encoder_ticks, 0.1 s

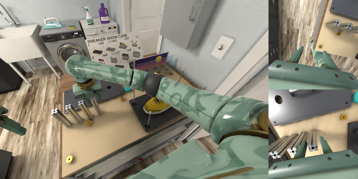R joints 70 2 -64 75 107 -132 112, 494 12 989, 0 1 -100, -2 -100 -1, 44. L joints 130 58 -121 124 133 -95 88, 381 261 1099, 0 -1 -100, 0 -100 1, 66. Torso joints 378. Base. Head -26 47. Camera 124 -34 1414, 61 -30 -73, -43 -90 0
2850,2075,1316,2901,3271,545,3327,44,3528,2711,670,3462,3565,965,3055,66,378,0,0,2048,1755,2584

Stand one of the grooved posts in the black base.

2825,2072,1319,2891,3228,569,3299,44,3528,2711,670,3462,3565,965,3055,66,378,0,0,2048,1756,2584
